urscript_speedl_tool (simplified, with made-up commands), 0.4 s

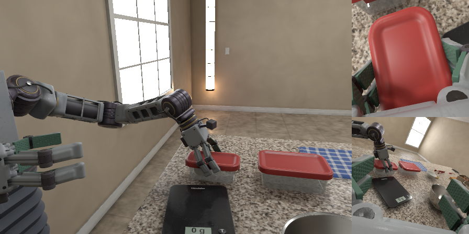R -178 168 378, 79 7 61, 62 -14 -77, 112. L 111 384 735, 50 85 -13, -27 1 -96, 97. Camera 440, -1 29 96, 100 4 0

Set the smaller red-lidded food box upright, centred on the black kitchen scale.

right: speedl(in_tool([0.000, 0.000, 0.000, 0.00, 0.00, 0.00]), a=5)
right: rq_move(0)
left: speedl(in_tool([0.046, 0.084, -0.096, -0.02, 0.00, 0.02]), a=5)
left: rq_move(41)
